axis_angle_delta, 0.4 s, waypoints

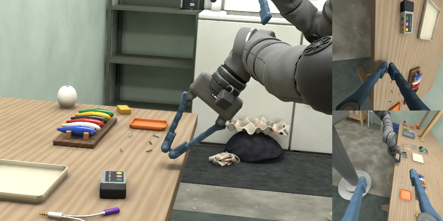R 396 -222 308, 2 79 -62, 91 24 34, 124. L 519 102 37, 58 2 -82, 81 -11 57, 2. Camera 439 1130 362, 9 -97 -23, -99 -10 6

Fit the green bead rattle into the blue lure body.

right position: 0.0 0.0 0.0
left position: 5.1 -2.4 4.6; rotation: 0.78 -0.42 -0.47 27.4; gripper: 0.0
